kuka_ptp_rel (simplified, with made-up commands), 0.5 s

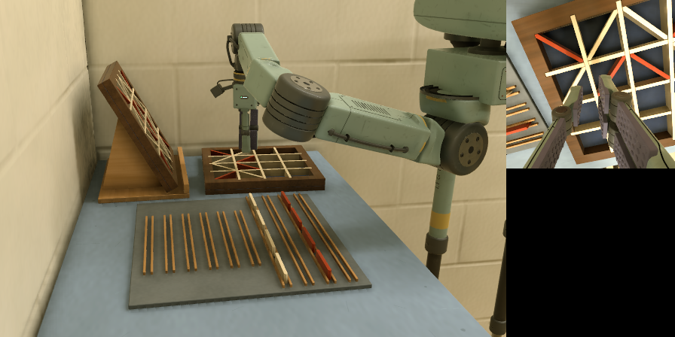R joints -9 105 73 106 71 101 -72, 537 -331 917, 0 0 -100, -49 -87 0, 18. Torso joints 561. Base. Camera 956 851 1281, -33 -89 -32, -94 34 0

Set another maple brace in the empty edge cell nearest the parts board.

PTP_REL {A1 -8.42, A2 0.69, A3 -0.83, A4 4.53, A5 -1.94, A6 -0.94, A7 23.64}
